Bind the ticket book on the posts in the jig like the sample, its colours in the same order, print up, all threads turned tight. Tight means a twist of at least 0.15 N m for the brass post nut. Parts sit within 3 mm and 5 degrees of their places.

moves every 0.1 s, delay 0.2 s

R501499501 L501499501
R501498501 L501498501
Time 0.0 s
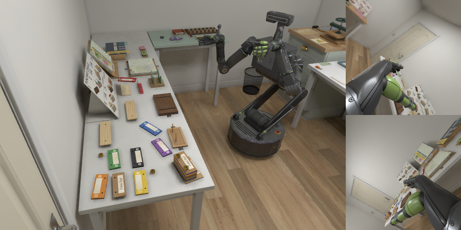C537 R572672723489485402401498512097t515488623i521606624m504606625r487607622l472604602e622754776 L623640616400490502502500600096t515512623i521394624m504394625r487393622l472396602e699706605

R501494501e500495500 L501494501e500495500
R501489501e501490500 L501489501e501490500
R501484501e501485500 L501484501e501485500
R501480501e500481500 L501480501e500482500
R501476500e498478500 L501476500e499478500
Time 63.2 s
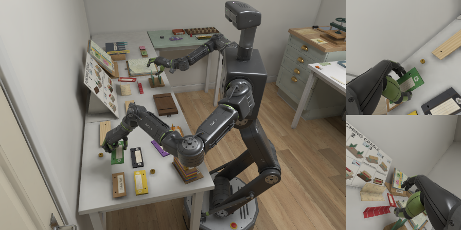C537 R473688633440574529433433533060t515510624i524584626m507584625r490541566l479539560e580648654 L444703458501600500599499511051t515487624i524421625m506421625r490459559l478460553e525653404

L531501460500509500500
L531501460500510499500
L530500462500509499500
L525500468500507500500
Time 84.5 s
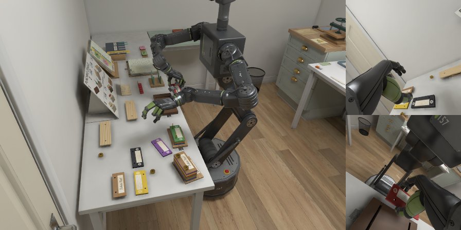C537 R510704605500600500597500523051t514514624i523579625m506579625r490541559l479541553e482655669 L477687498443574466563567539060t515491625i524416625m506416625r490460566l479461560e586649488

B504546499
B505551499
B505554498
B505557498
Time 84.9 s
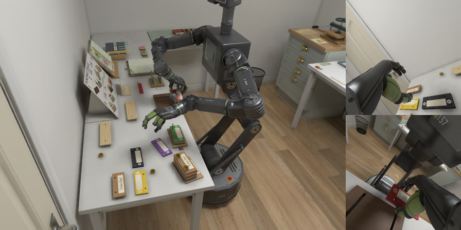C537 R512704586500600501597499523051t514514624i523579625m506579625r490541559l479541553e484655652 L479687479443575466564567539060t515491625i524416625m506416625r490460566l479461560e588649471

B506558498
B506560499
B506559499
R501499502t501506499m500497499 B506559498
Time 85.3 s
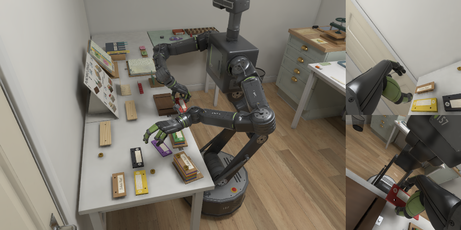C537 R516704561500600501597500522051t514514624i523579625m506579625r490541559l479541553e488655628 L482687454442574466564567539060t514491625i524416625m506416625r490460566l479461560e590649446

B506557498
B505555498
B504551499
B504546499
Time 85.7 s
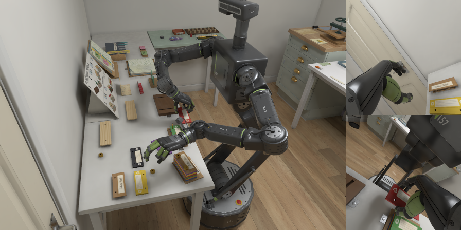C537 R519704536500600501598500522051t515514624i523579625m506579625r490541559l479541553e491655603 L484687429442575467564567538060t514491625i524416625m506416625r490460566l479461560e593649421

B504541499
B504536499
B503529499
B502522499
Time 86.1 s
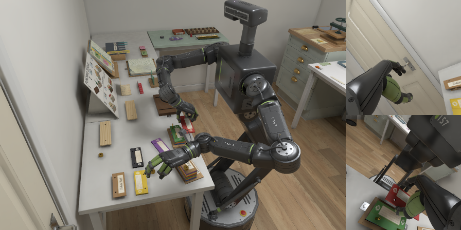C537 R522704517500600501598500522051t515514624i523579625m506579625r490541559l479541553e494655583 L487687410442574467564567538060t514491625i524416625m506416625r490460566l479461560e595649400

B501515500
B501507500
hold
hold
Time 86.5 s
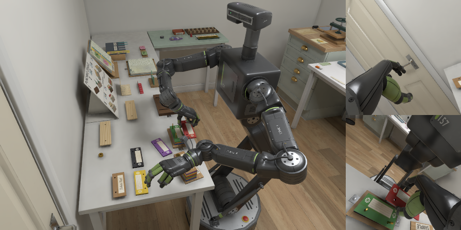C537 R523704508500600501598499522051t515514624i523579625m506579625r490541559l479541553e496655573 L487687401442575467564567538060t514491625i524416625m506416625r490460566l479461560e596650390

hold
hold
hold
hold
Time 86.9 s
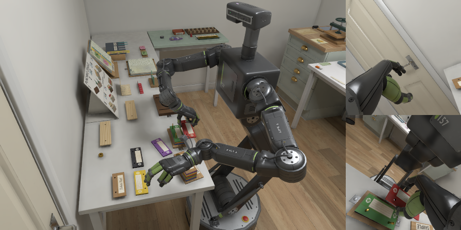C537 R522704509500600501598499521051t515514624i523579625m506579625r490541559l479541553e496655573 L487687402442574467564567538060t515491625i524416625m506416625r490460566l479461560e596649390

hold
hold
hold
R500499502
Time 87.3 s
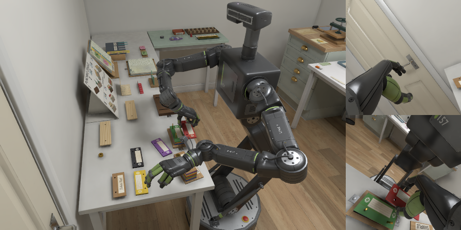C537 R522704508500600501598500521051t515514624i523579625m506579625r490541559l479541553e495655572 L487687402442575467564567538060t514491625i524416625m506416625r490460566l479461560e596649390

R494499506499500500500
R487498511498499500500
R480498517496499499500
R475498520496499499500
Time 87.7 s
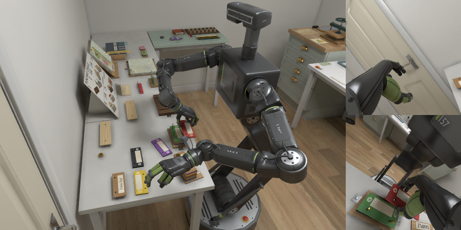C537 R520704510500600500598500522051t515514624i523579625m506579625r490541559l479541553e495655574 L487687402442574467564567538060t514491625i524416625m506416625r490460566l479461560e596649390

R477501520496499499500
R481504516497499499500
R490506509
R498505503
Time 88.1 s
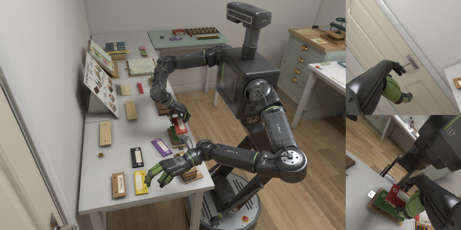C537 R511704517502600494597500523051t515514624i523579625m506579625r490541559l479541553e496655583 L487687402442574467564567538060t514491625i524416625m506416625r490460566l479461560e596649390

R501503501
hold
hold
hold
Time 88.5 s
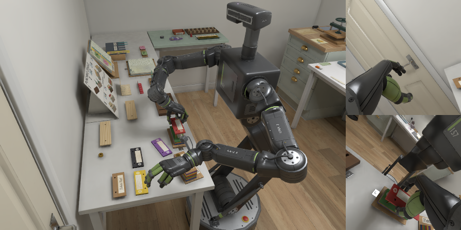C537 R509706519502600494597499524051t515514624i523579625m506579625r490541559l479541553e496656585 L487687402442575467564567538060t514491625i524416625m506416625r490460566l479461560e596649390

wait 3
R500501500
R500503500499500500500
R501504500
R501503501
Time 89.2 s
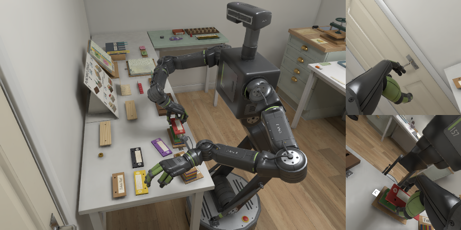C537 R509707518502600494597499524051t515514624i523579625m506579625r490541559l479541553e496656585 L487687402442574467564567538060t514491625i524416625m506416625r490460566l479461560e596649390

R501502501
R501502501
R501503501
R501503501
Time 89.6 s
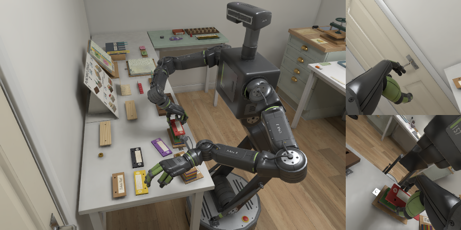C537 R509709518502600493597499523051t515514624i523579625m506579625r490541559l479541553e497657585 L487687402442574467564567538060t514491625i524416625m506416625r490460566l479461560e596649390

R501502501
hold
hold
hold
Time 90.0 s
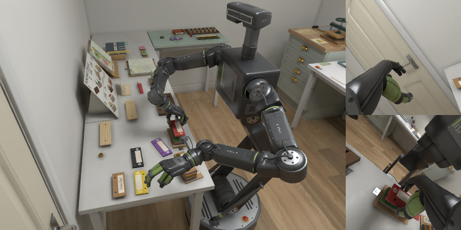C537 R509710518502600493597499523051t515514624i523579625m506579625r490541559l479541553e497658584 L487687402442574467564567538060t514491625i524416625m506416625r490460566l479461560e596649390

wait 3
R500499502
hold
hold
R501499502
hold
hold
R499500501501501497500
R498502501501501493500
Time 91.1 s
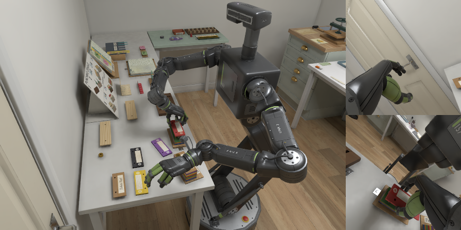C537 R509710518502600493597499524051t514514624i523579625m506579625r490541559l479541553e497658585 L487687402442575467564567538060t514491625i524416625m506416625r490460566l479461560e596649390

R499504501501500495500e500501495
R500504502
R500502501
R501501500
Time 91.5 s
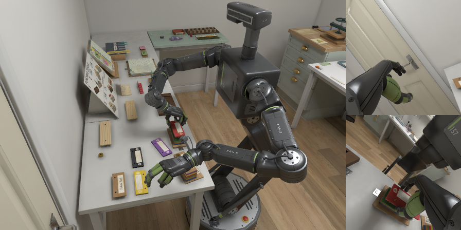C537 R508711518508599495597493523051t514514624i523579625m506579625r490541559l479541553e497659583 L487687402442574467564567538060t514491625i524416625m506416625r490460566l479461560e596649390

R501500499
R501500500500500501500
R502501501499500504500
R503502503498500506500
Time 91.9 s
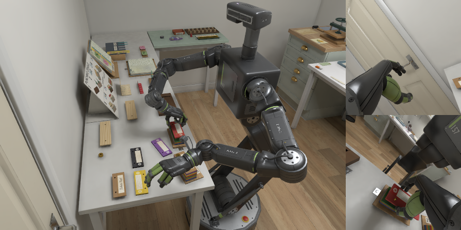C537 R508712518508600495597493523051t515514624i523579625m506579625r490541559l479541553e497659583 L487687402442575467564567538060t514491625i524416625m506416625r490460566l479461560e596649390

R503505503
R502508502499500502500
R501509501
R500508501
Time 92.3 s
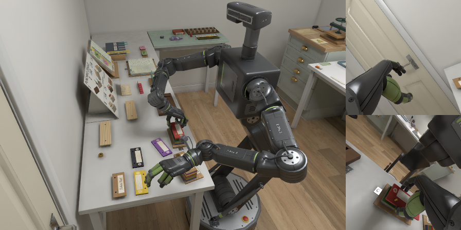C537 R509715518502600493597500523051t515514624i523579625m506579625r490541559l479541553e497660584 L487687402442574467564567538060t514491625i524416625m506416625r490460566l479461560e596649390

R500506501
R501505501t501504500i500498500
Rt500501500i500499500m500499500
Rt500499500i500501500m500501500
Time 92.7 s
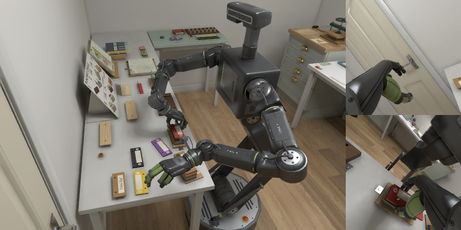C537 R509717518502600493597500523051t515514624i523579625m506579625r490541559l479541553e498661584 L487687402442574467564567538060t514491625i524416625m506416625r490460566l479461560e596649390

Rt500497500i500503500m500503500
Rt500497500i500504500m500504500
hold
Ri500502500m500502500r500500502l500500502
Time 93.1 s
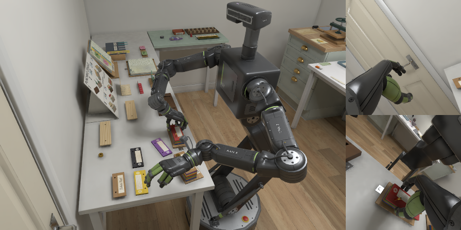C537 R509718518502600493597500523056t515511624i523581625m506581625r490541559l479541553e498662584 L487687402442575467564567538060t514491625i524416625m506416625r490460566l479461560e596649390

Rr500498503l500500503
Rr500498504
hold
Rr500500502l500500502
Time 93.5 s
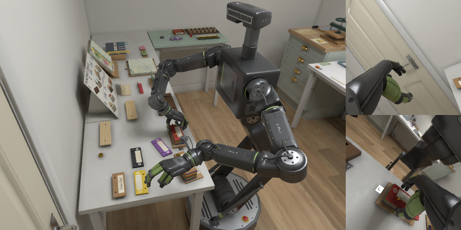C537 R509718518502600493597500523060t515509624i523584625m506584625r490540562l478541556e498661584 L487687402442575467564567538060t514491625i524416625m506416625r490460566l479461560e596649390

Rr500500502
hold
R501497501r500501502l501498502
R501489502
R500478502l500499501
R499467502500501500500
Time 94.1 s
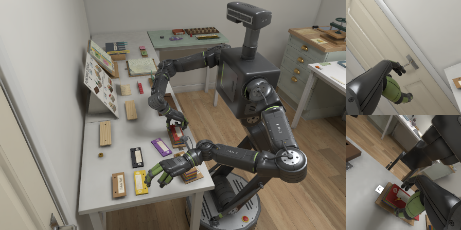C537 R509718518502600493597500523060t515509624i523584625m506584625r490540565l479540558e498661584 L487687402442575467564567538060t514491625i524416625m506416625r490460566l479461560e596649390

R499461503501503500500e495479504
R493469509500512500500
R487482517500522500500
R484491521500527500500
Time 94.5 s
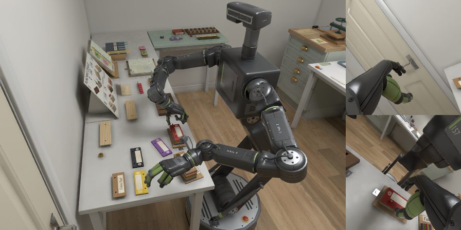C537 R508703519501600493598500519060t515509624i523584625m506584625r490540566l478539559e496654588 L487687402442575467564567538060t514491625i524416625m506416625r490460566l479461560e596649390

R483495521500527500500
R483496520500527500500
R484496519500527500500e511495532
R484495519500527500500e513494533
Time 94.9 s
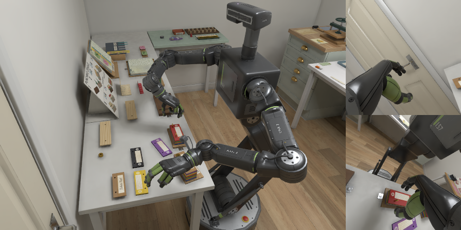C537 R502700526499600493599500485060t515509624i523584625m506584625r490540566l478539559e499653600 L487687402442574467564567538060t514491625i524416625m506416625r490460566l479461560e596649390

R484495519500527500500e514495531
R484495520500527500500e515495529
R484495520500527501500
R484495519500526501500
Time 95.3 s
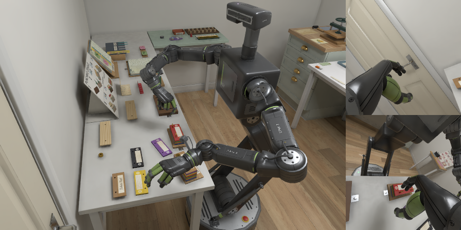C537 R494698534497600495585500447060t515509624i523584625m506584625r490540566l478539559e505651614 L487687402442575467564567538060t514491625i524416625m506416625r490460566l479461560e596649390

R484496520500527500500
R484496519499527500500
R483495519499527501500
R484495519500526501500
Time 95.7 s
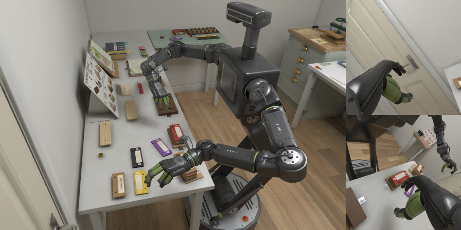C537 R487696543495600497557500418060t515509624i523584625m506584625r490540566l478539559e512649626 L487687402442574467564567538060t514491625i524416625m506416625r490460566l479461560e596649390

R484495519500526500500
R484495519498527500500e518491518
R483495519496527500500 L500499501
R484495520494526501500 L498501505502502497500
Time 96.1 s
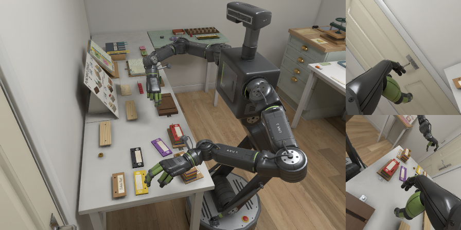C537 R479695551494600499520500402060t515509624i523584625m506584625r490540566l478539559e520647634 L487687402442574467564567538060t514491625i524416625m506416625r490460566l479461560e596649390

R485496519493525501500 L494503510504503493500
R485496519492525501500 L490505514506504489500
R485496519491525502500 L487507518507506487500
R485495519490525504500 L486507520507507486500
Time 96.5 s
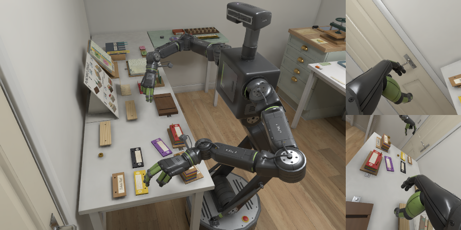C537 R471693561491599493475491404060t515509624i523584625m506584625r490540566l478539559e532644643 L485689405447580471570560538060t514491625i524416625m506416625r490460566l479461560e593650390

R486496519490525505500 L486507521507507485500
R486496518491525506500 L487507520507506485500
R487496518491524506500 L487508520506506485500
R489496516491522507500 L488507519505506486500
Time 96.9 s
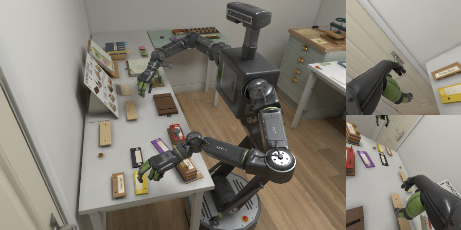C537 R465692568482597484446477419060t515509624i523584625m506584625r490540566l478539559e539643647 L480692413461590483583543537060t514491625i524416625m506416625r490460566l479461560e586652391

R490497514493520507500 L489507517505506487500
R490497512494519507500 L489506516505506488500e476497506
R489496513494519507500 L489506516504505489500
R489496513495519508500 L489507517503505489500
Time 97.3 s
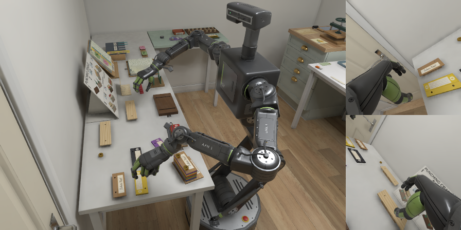C537 R458690576465592482425461447060t515509624i523584625m506584625r490540566l478539559e547641650 L475697422482598494593519531060t514491625i524416625m506416625r490460566l479461560e572652394

R488496514495521509500 L486512523503507490500
R487495515495523511500 L482516528502509492500
R486495515496525512500 L486525521501507495500
R486495515496525512500 L495531508
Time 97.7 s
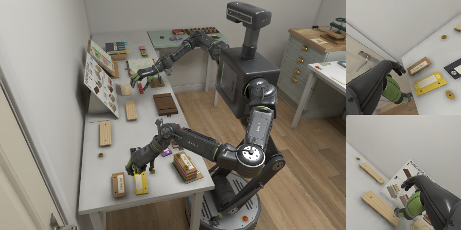C537 R453689582450586488418449474060t515509624i523584625m506584625r490540566l478539559e546643650 L469701431497600499598503522060t514491625i524416625m506416625r490460566l479461560e560654400

R489495512497521511500 L501530501
R492495509498516508500 L502523499
R496497505499509505500 L501513499
R499499502500504502500
